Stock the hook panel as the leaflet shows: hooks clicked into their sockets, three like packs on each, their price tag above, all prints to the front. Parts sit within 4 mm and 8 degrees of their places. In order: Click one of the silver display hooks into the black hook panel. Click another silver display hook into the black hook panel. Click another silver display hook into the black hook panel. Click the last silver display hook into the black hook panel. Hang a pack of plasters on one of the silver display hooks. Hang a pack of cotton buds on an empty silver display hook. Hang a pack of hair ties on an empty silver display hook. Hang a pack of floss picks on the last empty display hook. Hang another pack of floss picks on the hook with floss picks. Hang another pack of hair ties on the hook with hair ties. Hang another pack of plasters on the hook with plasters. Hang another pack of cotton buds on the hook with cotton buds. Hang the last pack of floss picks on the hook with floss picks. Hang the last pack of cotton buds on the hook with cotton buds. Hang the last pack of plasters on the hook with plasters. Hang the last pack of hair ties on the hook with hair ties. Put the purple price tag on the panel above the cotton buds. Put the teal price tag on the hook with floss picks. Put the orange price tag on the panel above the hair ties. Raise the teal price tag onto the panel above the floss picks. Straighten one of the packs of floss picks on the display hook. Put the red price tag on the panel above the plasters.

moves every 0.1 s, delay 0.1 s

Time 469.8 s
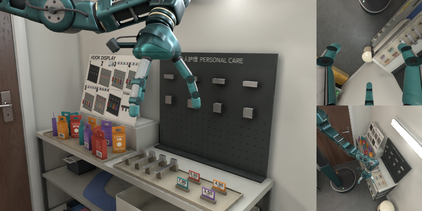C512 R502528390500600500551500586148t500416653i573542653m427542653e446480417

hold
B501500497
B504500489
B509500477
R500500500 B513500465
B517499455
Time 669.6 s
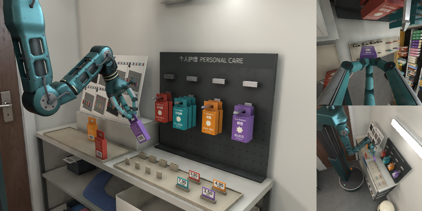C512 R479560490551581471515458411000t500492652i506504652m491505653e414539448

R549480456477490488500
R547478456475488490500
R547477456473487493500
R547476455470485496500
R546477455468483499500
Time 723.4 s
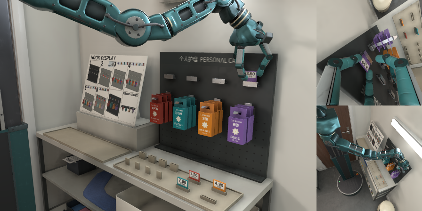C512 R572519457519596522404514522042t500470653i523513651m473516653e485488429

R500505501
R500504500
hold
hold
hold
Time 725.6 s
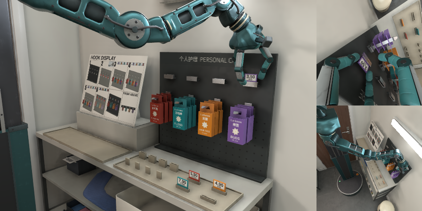C512 R572521456519596522404514522054t500464653i530517652m469518653e484489429

R479504474498501500500t500499500i501501500m499500500
R476517471497502500500t500498500i502501500m498501500
R475531471497503501500
R472543472497504502500
R468549473496503501500
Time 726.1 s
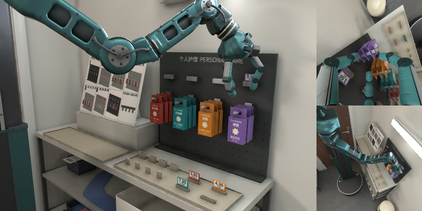C512 R560530443520596517405515526058t500463653i532518653m468519653e476505423

R463553476497502501500
R459553479498501501500
R458553483499499502500
R458553487499498502500
R457553490500498502500
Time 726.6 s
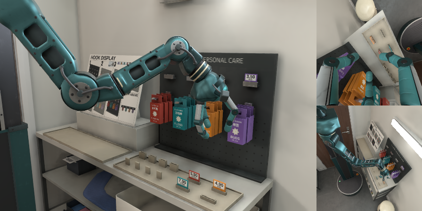C512 R539558431518597513405514527058t500462653i532518653m468519653e454526415

R457554493501497502500
R462549495501497502500
R468542497501497502500
R476531498
R484520499501499501500
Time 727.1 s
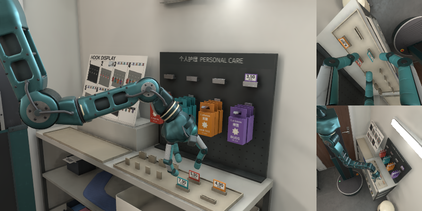C512 R519584428514598515403511522058t500462653i532519653m468519653e431536409

R492510500
hold
hold
hold
R501506502
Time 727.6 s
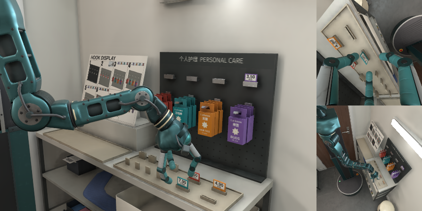C512 R516587428514598516403510522058t500462653i532518653m468519653e427537408

R502513505
R504519507
R505522507499500500500
R503516504
R501507502
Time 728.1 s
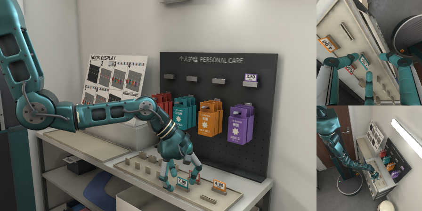C512 R518596431513598515403510521058t500462653i532518653m468519653e429537409

R500502500
hold
hold
Rt500503500i497498500m503498500
Rt500505500i495497500m505497500
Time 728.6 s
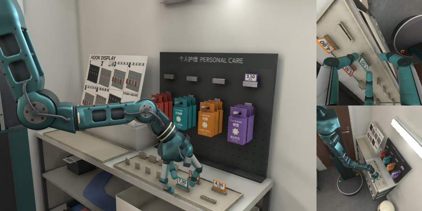C512 R518597431514598515403510522058t500463653i532518653m468519653e429537410

Rt500505500
Rt500505500i495497500m505497500
Rt500502499i497498499m502499499
Rt500504499i495497498m505497498
hold
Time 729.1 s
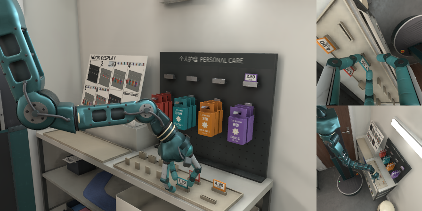C512 R518597431514598515403510522045t500468652i525515652m473516652e429537410

Ri497498499
Rm504498499
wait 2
R500497500
R500494500
R500489500
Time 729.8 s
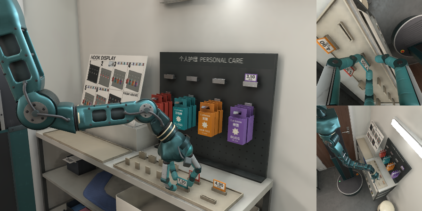C512 R518596431514598515403510522041t500469652i522513651m474515652e429537410

R500484500
R501479501
R503475502499500500500
R508469505497500501500
R512462509496500501500
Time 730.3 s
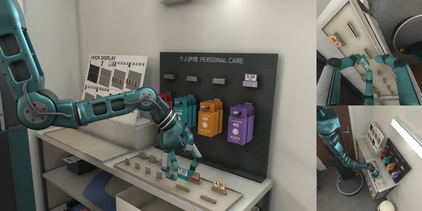C512 R518587431514598514403511522041t500469652i522513651m474515652e429537410

R516451515496500500500
R518443520495500500500
R517439525496501499500
R515439528497502498500
R513441533499502497500
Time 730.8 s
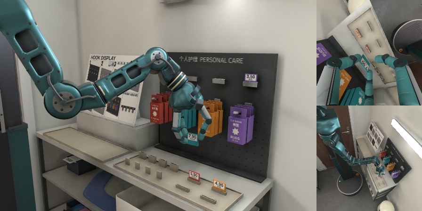C512 R526560440515599507403513521041t500469652i522513651m474515652e444531418

R511442537500501497500
R508445542502501496500
R505449546503500497500
R503455551505499498500
R501459554506499498500
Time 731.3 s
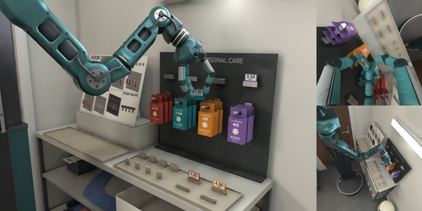C512 R531530460521597508405519524041t500469652i522513651m474515652e458518433

R498469555507498499500
R496480552507497501500
R496490542506497502500
R497496530505497501500
R498499516503498501500
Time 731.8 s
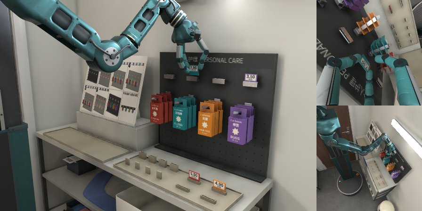C512 R531516488520596519404516522041t500469652i522513651m474515652e463505448

R499500505
R500500500501500500500
hold
R500500500
hold
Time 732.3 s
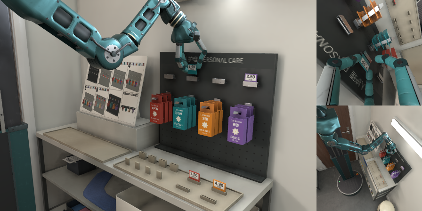C512 R530516492519596522403514521041t500469652i522513651m474515652e463504450

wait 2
R500500500501500499500
R500502501
R500503503501500499500
R500504504501501499500
R500504504501501499500
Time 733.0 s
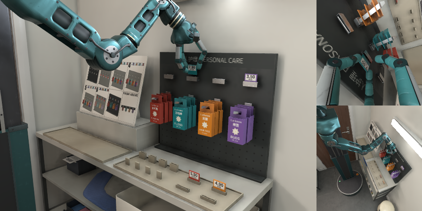C512 R530517493521595524404516521041t500469652i522513651m474515652e462505449

R501505503501500499500
R501505502
R500506501
R500505500
R500506500
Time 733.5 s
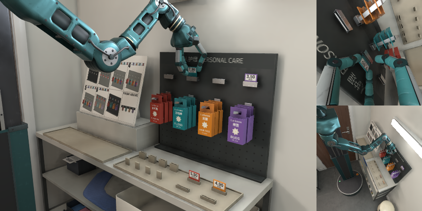C512 R530519495522594525404516522041t500469652i522513651m474515652e461506449

R500506500
R500506500
hold
R500502500
hold
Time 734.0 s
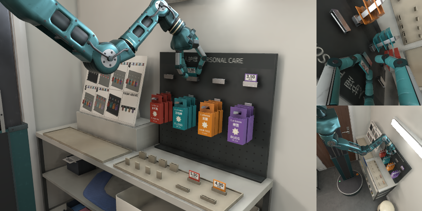C512 R530521495522594525404516522041t500469652i522513651m474515652e460507449

hold
hold
hold
Rm502499500
Rt500501500m501500500
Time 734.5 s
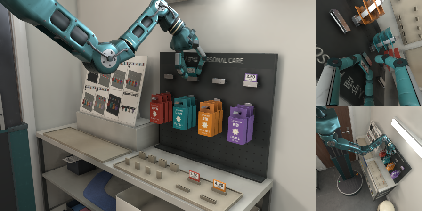C512 R530522495522594525404516522041t500469652i522513651m474515652e460507449

Rt500499500i501500500m499500500
Rt500498500i502501500m499501500
Rt500497500i503502500m498501500
Rt500497500i503502500m498501500
Ri503502500m498501500
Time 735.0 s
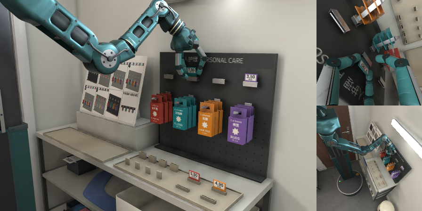C512 R530522495522595525404516522046t500466652i524514651m472516652e460508448

Ri505503501
R498498498
R494496493i504502501m499501500
R490496485499501499500
R487497473498501497500
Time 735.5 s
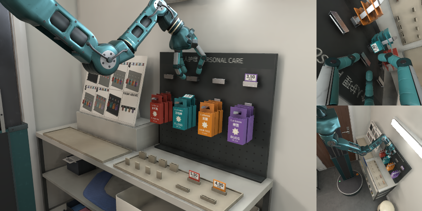C512 R529521493522594524404517522053t500465652i529517652m470517652e460508448

R487503463496501496500t500498500i503502500m498501500
R493514455493501496500
R501526452490502496500
R507536450488502498500
R511543450488501501500
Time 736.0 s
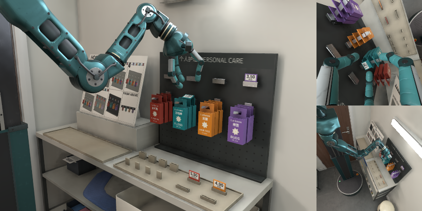C512 R526528471529595512406526522058t500463652i532519652m468518652e453519438

R513547452488501504500
R515550455490500506500
R516552458493500508500
R516554460495500508500
R516556462499500508500
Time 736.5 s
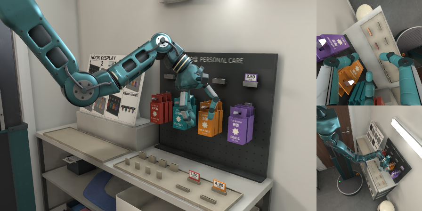C512 R533555446519598495404520518058t500463652i533519652m468519652e450526426

R515556464503500507500
R515553466506502506500
R514546470508503504500
R512535476509503501500
R510522484508503499500
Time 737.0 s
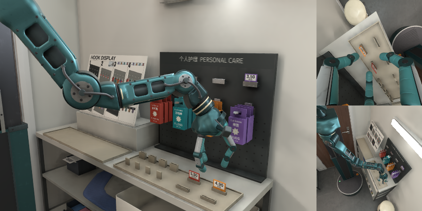C512 R541582428507600503403506522058t500463652i533519652m468519652e455526416

R506511492505502498500
R502504497
hold
R500500500500500500500
hold
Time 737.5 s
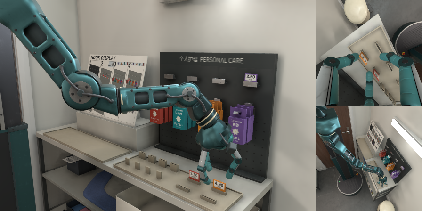C512 R543587425509599509403506524058t500463652i533519652m468519652e456525413

hold
hold
hold
hold
hold
hold
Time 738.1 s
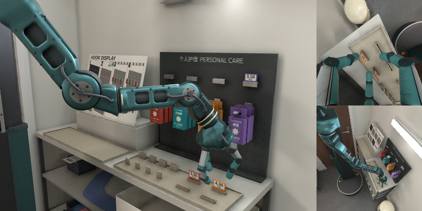C512 R543587425509599509403506524058t500463652i533519652m468519652e456525413

hold
hold
hold
hold
hold
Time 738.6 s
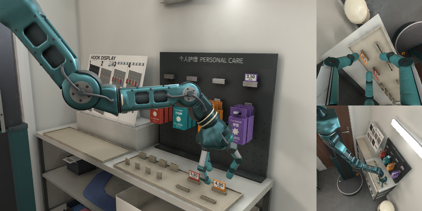C512 R543587425509599509403506524058t500463652i533519652m468519652e456525413

hold
hold
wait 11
R501506502
R502513504
R504520506501499500500
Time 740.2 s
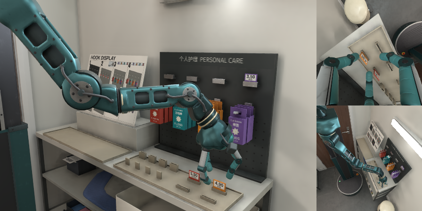C512 R543588425509599509403506524058t500463652i533519652m468519652e456525413

R504522506501499499500
R502516504
R501508501
hold
hold
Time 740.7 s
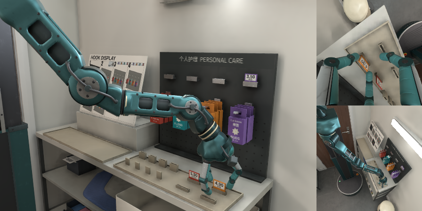C512 R544596427509599510403506523058t500463652i533519652m468519652e460523414

R499500500
Rt500505500i496498500m504498500
hold
Rt500505500m504498500
Rt500505500i497498500m504498500
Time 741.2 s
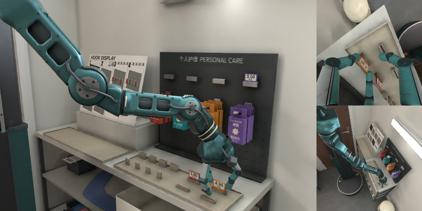C512 R544597427509599510403507523052t500467652i530517652m470517652e459523414

Rt500500499i497498500m504498500
Rt500499500i497498501
Rt500503499i499499500m502499499
Rt500506499i498499499m503498499
Rt500506499
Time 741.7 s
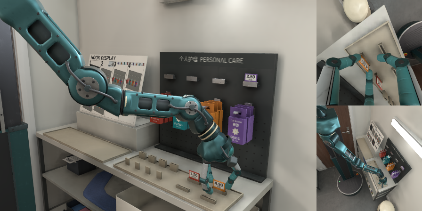C512 R544597427509599510403507523046t500468652i526515653m474515652e459523414

hold
hold
R500497500m504497499
R500494500
R500489500
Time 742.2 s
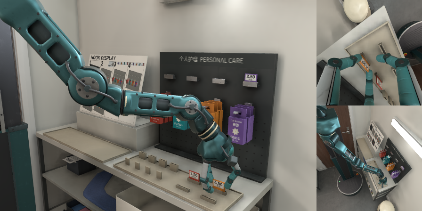C512 R544596427509599510403507523043t500470652i525514651m473515653e459523414

R500484499
R501480497499500501500
R503477494499501501500
R509471489497504502500
R513466485496506502500
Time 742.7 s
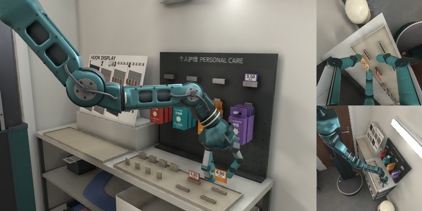C512 R545586425509599508403506525043t500470652i525514651m473516653e458524413

R519454486496506501500
R522444489496506500500
R523437498497506498500
R520435507499504497500
R517435517500502495500
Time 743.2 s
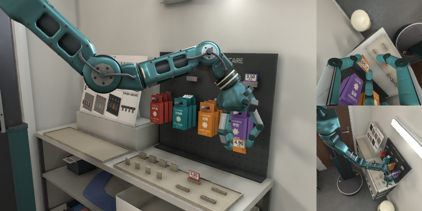C512 R556558421510600501407509535043t500470652i525514651m473516653e469515415

R514437525501501495500
R510441534503499495500
R506445541504498495500
R500452548505496495500
R495460554505495497500
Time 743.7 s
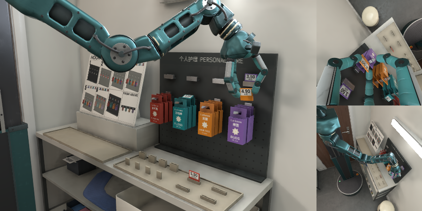C512 R562526438519598506408516535043t500470652i525514651m473516653e477504423

R488470559505494499500
R483480560505494501500
R481492553504495503500
R482500542503496504500
R487503528502497504500
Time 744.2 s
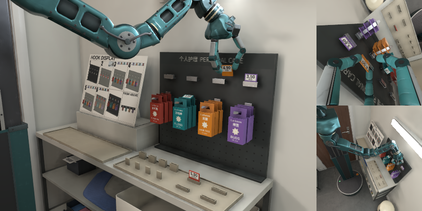C512 R554515468518597516405513527043t500470652i525514651m473516653e477496437

R492503516501498503500
R496501507
R499501501500499500500
R500500499
hold
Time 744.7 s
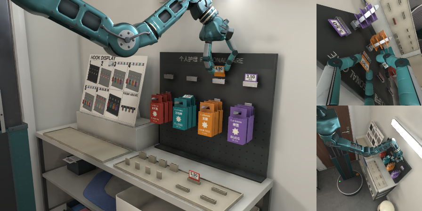C512 R551516474514597517403510524043t500470652i525514651m473516653e476495441

hold
R500500500
R500501501
R500502502
R500503502
R500504502
R500505503
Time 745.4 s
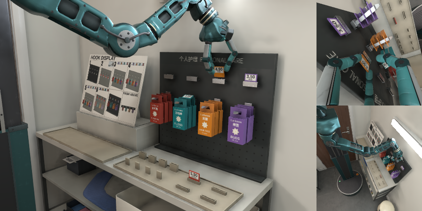C512 R551517474514597517403510524043t500470652i525514651m473516653e476495441

R500505503500500499500
R500505502501500498500
R500505502502500498500
R501505501502499498500
R501505501502499498500
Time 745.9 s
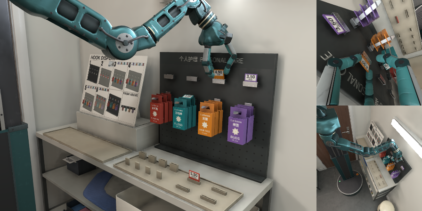C512 R551519476516597519404511524043t500470652i525514651m473515653e474497441

R500505500
R500504500
R500502500
R500502500
hold
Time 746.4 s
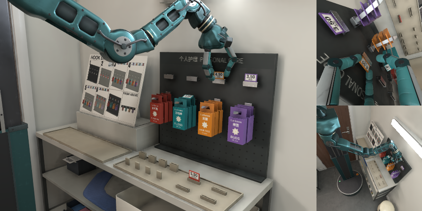C512 R552521476518596520404513524043t500470652i525514651m473515653e473499440

hold
Rt500503499m505498498
Rt500501500m502499499
Rt500499500m499500500
Ri501501500
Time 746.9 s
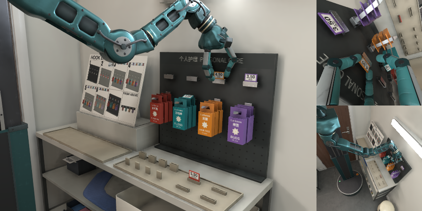C512 R551522476518596521404513524044t500469653i525514651m473515652e473499440

Rt500499500i502501500m498501500
Rt500498500i503502500m498501500
R500499500t500497500i503502500m497502500
Ri502501500
Ri502501501
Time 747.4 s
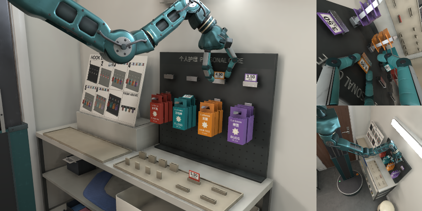C512 R551522476518596520404513523051t500466653i528516651m470517652e473499440

R497498497
R492496492499500500500i502501501
R484499490497500502500
R474505490493500506500
R464515500488499510500
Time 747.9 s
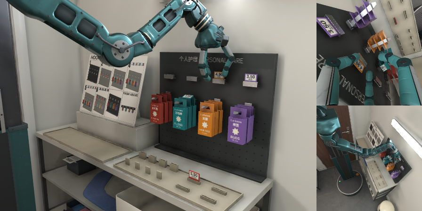C512 R547521473516597517403512523054t500465653i530517652m469518652e472502439

R457524516483499512500
R456529528481498513500
R460527536483498513500
R473522532488500511500
R489516522494501507500
